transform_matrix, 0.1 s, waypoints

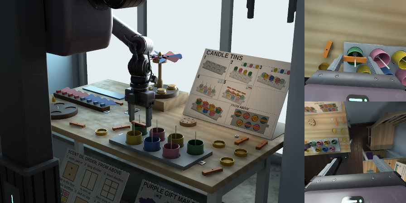R 393 -473 494, 0 0 -100, 0 -100 0, 110. L 400 26 61, 0 0 -100, -1 -100 0, 74. Base. Camera -787 -1080 665, 71 63 -31, 66 -75 0
right matrix: 1.000 0.000 -0.002 0.393 0.000 -1.000 0.002 -0.473 -0.002 -0.002 -1.000 0.494; gripper: 0.110
left matrix: 1.000 -0.006 0.003 0.400 -0.006 -1.000 -0.005 0.026 0.003 0.005 -1.000 0.061; gripper: 0.074
base: 0.000 0.000 0.000

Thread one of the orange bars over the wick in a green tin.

right matrix: 1.000 0.000 -0.001 0.393 0.000 -1.000 0.001 -0.474 -0.001 -0.001 -1.000 0.494
left matrix: 1.000 0.009 0.005 0.398 0.009 -1.000 -0.002 0.026 0.005 0.002 -1.000 0.071
base: 0.000 0.000 0.001
